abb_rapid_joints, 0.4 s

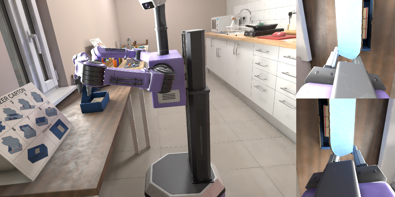R joints 102 62 91 103 -47 -93 -38, 539 -224 137, 22 34 -91, 92 24 31, 44. L joints 108 27 85 95 -57 -82 -11, 531 -12 136, 24 -32 -92, -94 18 -31, 44. Torso joints 531. Base. Camera 66 1115 453, 8 -94 -33, -99 -4 -12
T_ROB_R: MoveAbsJ [102.3,62.1,91.5,102.5,-47.2,-93.0,-38.1], vmax, fine, tool0;
T_ROB_R: g_MoveTo 44.4;
T_ROB_L: MoveAbsJ [107.9,27.3,85.2,95.3,-56.6,-82.0,-11.0], vmax, fine, tool0;
T_ROB_L: g_MoveTo 44.4;
Set_torso [530.8];
Set_base [0.0,0.0,0.0];

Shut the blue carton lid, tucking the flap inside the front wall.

T_ROB_R: MoveAbsJ [93.5,77.7,93.3,118.5,-59.9,-67.1,-55.4], vmax, fine, tool0;
T_ROB_R: g_MoveTo 43.9;
T_ROB_L: MoveAbsJ [102.2,38.4,84.5,115.6,-85.4,-63.8,-7.6], vmax, fine, tool0;
T_ROB_L: g_MoveTo 44.3;
